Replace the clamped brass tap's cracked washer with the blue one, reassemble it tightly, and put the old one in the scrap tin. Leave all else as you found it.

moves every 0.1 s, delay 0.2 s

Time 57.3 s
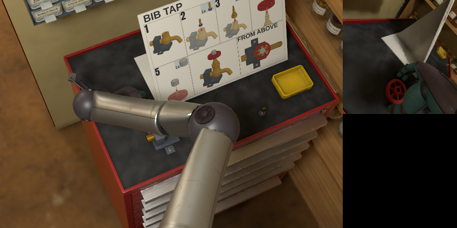C565 R481822403500600500575500567067t515505624i524588626m506588626r490540563l478539556e530726348

R502478488500508500500t500506500i500495500m500495500r500500502l501500503
R503471478500515500500t500505500i500491500e505489499
R506466468500522500500t500505500i500496500m500495500
R510464460500530500500t500504500i500495500m500495500
R516462456500535500500t500504500m500495500
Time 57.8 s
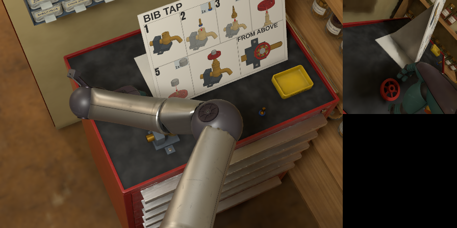C565 R482814399500600500582500557058t515510624i523581626m506584626r490540566l479539559e532721347

R524461460499539500500t500504500e510476495
R532460468499540500500t501507499i500497499m500496499r500500499e511461492
R540461481499540500500t500502500i500500499m500499500r500499500e508447489
R546464492499540500500i500501500r500499500e507448487
R547470504499541500500r500500501e507463488
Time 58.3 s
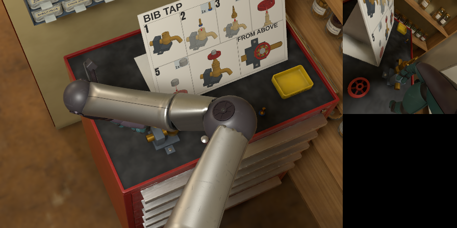C565 R491797382500600501600500505045t515517624i523577625m506577625r490540566l479539559e538707344

R545480512499541500500r500501500e503477492
R537496515499542500500e500498499
R528510513500541500500
R516525508500537500500
R508534503500531500500t500505500i500495500m500495500
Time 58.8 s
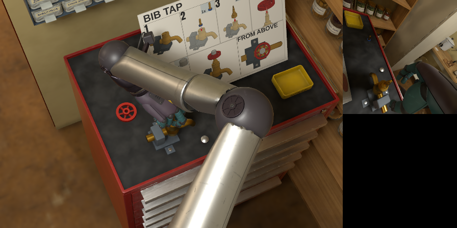C565 R510788386500600500584500445048t515516624i523579625m506578626r490540566l479539560e539699341

R503534500500523500500
R501529499500515500500t500505500i500495500m500494500
R500520499t500504500i500495500m500494500
R500513499t500504500i500495500m500494500
R500506499t500504500i500495500m500494500
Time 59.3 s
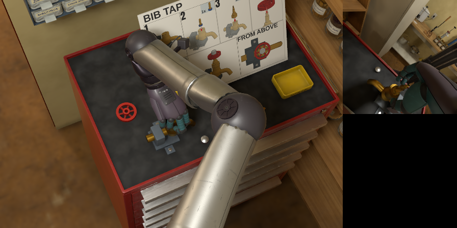C565 R513801387500600500556500417037t515520624i523573625m506572626r490541566l479539560e539711344

Rt500504500i500495500m500494500
Rt500504500i500495500m500500499
Rt500505499i500497499m500496498
Rt501517495i499493497m500491496r500500498l500500498
Rt502522493i499490497m500488496r500500497
Rl501500497
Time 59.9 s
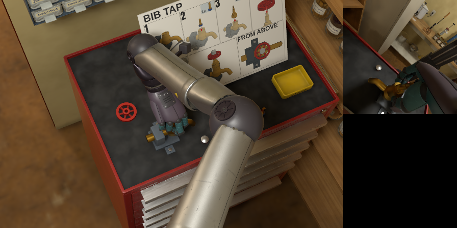C565 R513804387500600500555500417028t515525625i524568626m506567625r490541566l479539559e538712344

Ri499489497m500488496r500500497
Ri498489497r500500497l501501497
hold
Rr500500497l500500498
R500499499500494500500l500500498
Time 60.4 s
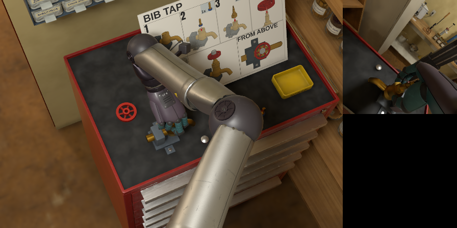C565 R513804387500600500555500417026t515526624i524567625m506566625r490540561l479540555e538712344

R500499499500483500500r500501497l500500498
R500499499501467500500
R501499499501451500500t501522493i499488497r500501498l500501498
R501499500501440500500t498525492i499486496m500488495
R502499502501434499500t495527490i499483495m500488495r499501498e509473490
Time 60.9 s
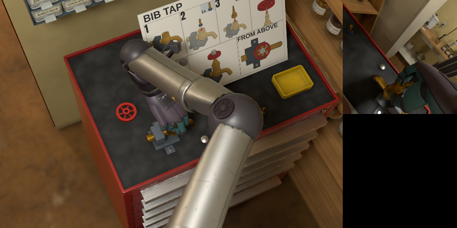C565 R513804386500600500580500440025t521527624i523569625m505564625r490541558l479540552e538707344

R502499503501432499500t492528490i499482495l500501499
R501499503500432500500
R500499501500432500500t500529489i498485495m501486494r500501499
R500499499500432500500e527473475
R500499499501432500500t507530489i498487496
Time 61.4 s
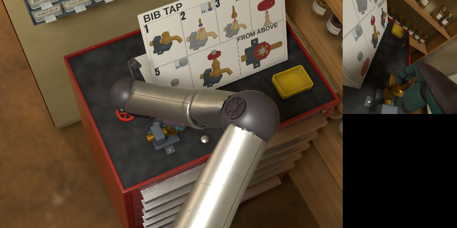C565 R513804387500600500593500536024t511526624i524565625m505565625r490542556l478542551e544695338

R500499499501433500500e533479468
R499499499500433500500
R499500499500433500500t508531489i498488496m499486494e528485468
R499500499500433500500
R499500499501433501500
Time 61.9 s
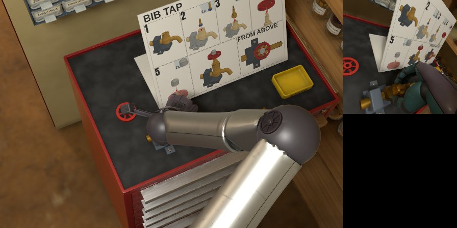C565 R513804387501600499516501599025t512525624i524565625m507565625r490543556l478542551e556685325

R499500499501432501500
R499500499500433501500
R499500498500433500500e494510513
R499500498500433500500
R499500498500433501500
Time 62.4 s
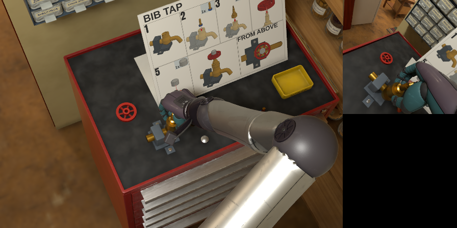C565 R513804388501600500423500564025t515526624i524566625m506565625r490543556l478542551e558683322

R499500498499433500500
R499500498499434500500
R499500498499434500500i497486496
R500500498499440500500
R500500498499451500500
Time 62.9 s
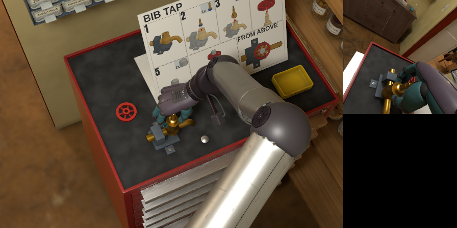C565 R513804388500600501406500466025t515526624i524566625m506565625r490543556l478542551e551695334

R500500498500466499500
R500500498500481499500
Rt502516496i499492498m500493498
R500500499500499500500t500501500i500501500m500499500
R500499499t500498500i500502500m500502500
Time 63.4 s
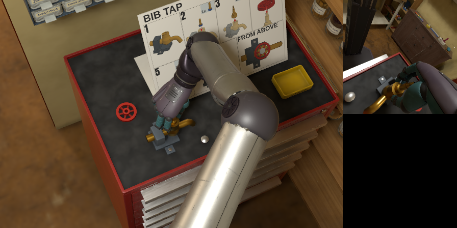C565 R513804387500600500434500425025t515526624i524567625m506565625r490543556l478542551e542700341

R500499499500502500500t500496500i500504500m500504500
Rt500493500i500507500m500508500r500499502l500499501
R500500499m500509500r500498506l501498505
Rt500497500i500503500m500506500r500499504l500499504
Rm500501500r500499503l501498504
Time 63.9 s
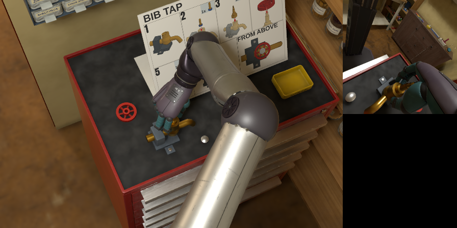C565 R513804387500600500434500425040t515519624i524574625m506573626r490541558l478541552e542700340

Rt500501500r500499505l500499504
R499499499500502500500t500501500l501499504
R499499499500511500500r500500504
R500499499500524500500
R500499499500542500500l500500501
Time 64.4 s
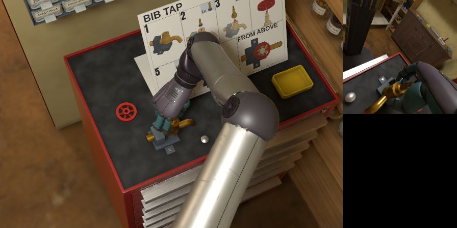C565 R513804387500600500430500428040t515519624i524574625m506574625r490540565l479539559e543700340

R500499498500555500500r500500501
R500499498501563501500
R500499499501567501500
R500498499501568501500e518469470
R500498499500567500500
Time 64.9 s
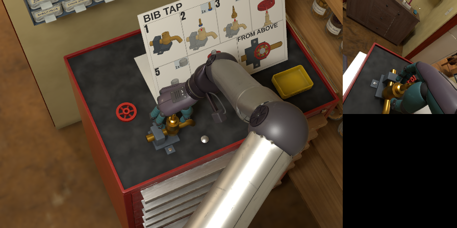C565 R513804387500600500400500501040t515519624i524574625m506574625r490540566l479539560e555691329

R501499498500567500500
R500499498500567500500
R501499498501567500500
R501499498501567500500
R500500498500567499500e498511510
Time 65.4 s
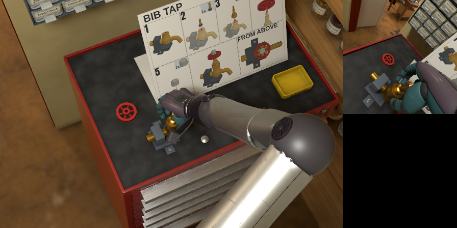C565 R513804388499600499450500587040t515519624i524574625m506574625r490540566l479539560e559682321

R500500498500567499500
R499500497500567499500
R499499497500567499500e471518533
R498499497500567499500
R499499498499567499500
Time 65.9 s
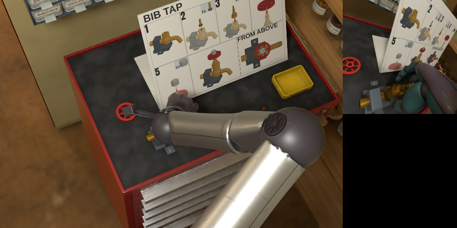C565 R514804388499600500549500587040t515519624i524574625m506574625r490540566l479539560e553687329

R498500498499567499500e470527529
R498500498499567499500
R498500498499567500500
R498499498499567500500
R498499498499567500500e488533513
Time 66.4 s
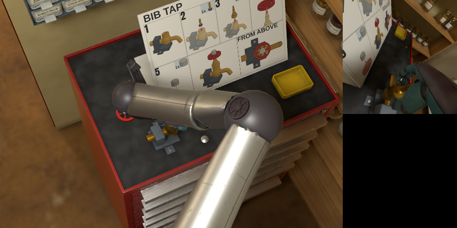C565 R514804387500600501600500502040t515519624i524574625m506574625r490540566l479539560e541699340

R499499498499565500500t500505500i500495500m501495500
R499500499499555500500
R500500499500542500500i500495500m500495500
R500500499500524500500t500504500i500495500m500494500
Rt500504500i500495500
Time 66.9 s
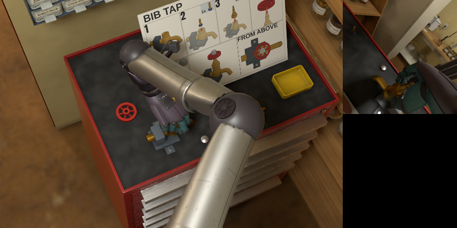C565 R513804387500600500563500422031t515523624i524570625m507569626r490540566l479539560e538710344

Rt500499500i500498500m500499500
Rt501508498i499497499m500496498r500500499l500500499
Rt502516496i499494498m499493497r500500497l501500498
Rt503523494i499490497m499490496l501500497
Rt503521494r500500497
R500499499500498500500t503521494i499489497m500489496r500500497l501500497
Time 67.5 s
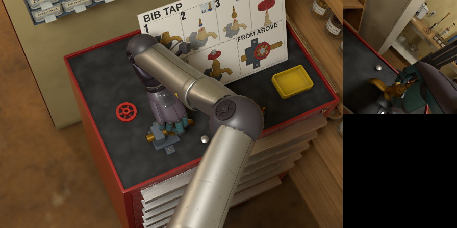C565 R513804387500600500555500417027t514525624i524567625m506567625r490540564l479539558e538711344

R500499499500488500500r500500497
R500499499500476500500r500500497l500501498
R500499499500459500500r500500497l500500498
R501499499500445500500
R501499500500437500500r500501497l500501498e507472491
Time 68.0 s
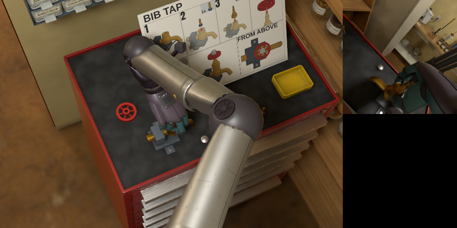C565 R513804387500600500570500429026t515525624i524567625m506566625r490540560l479539554e538708344

R501499500501434500500
R500499500501434500500
R500499500500433500500e520473481
R500499500500433499500i498490497r499501499l500501499
R500499500501434500500
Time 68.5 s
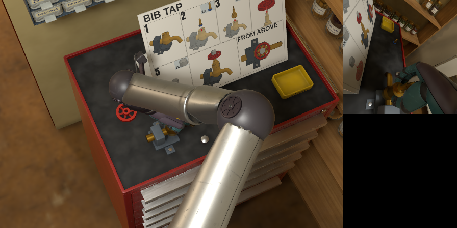C565 R513804387500600500598500518026t515525624i524566625m506566625r490541557l479540552e543695338

R500499500501434500500e532478469
R500499499500434500500r500502499
R500499499500433500500
R499499499501433501500e525487471
R499499499501433501500
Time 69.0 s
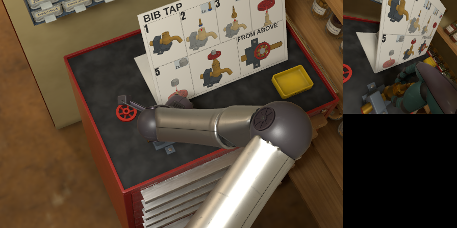C565 R513804387501600499535501594026t515525624i524566625m506566625r490542556l478541551e556685326

R499499499501434501500
R499500499500434501500
R499500499500434501500e494506509
R499500499500433500500
R499500499500433500500
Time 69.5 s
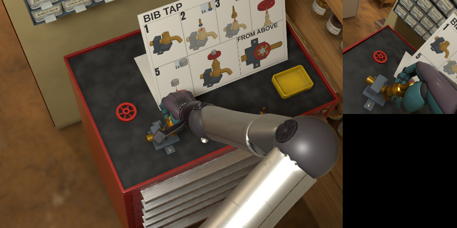C565 R513804387501600500437500578026t515525624i524566625m506565625r490543556l478541551e558682322

R499500499499434500500t501522494m500491497
R499500499499434500500
R499500499499434500500
R499500499499436500500
R499500499499445500500
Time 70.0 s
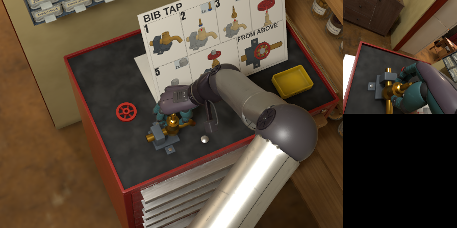C565 R513803387501600501401501485026t516525624i524567625m506566625r490543556l478541551e551693333

R499500499499458500500
R500500499499475500500t500522493
R500500499500488500500t499516496i499492498m500493497
Rt500506499i500497499m500498499
R500499499500500500500t501499500i500501500m500501500
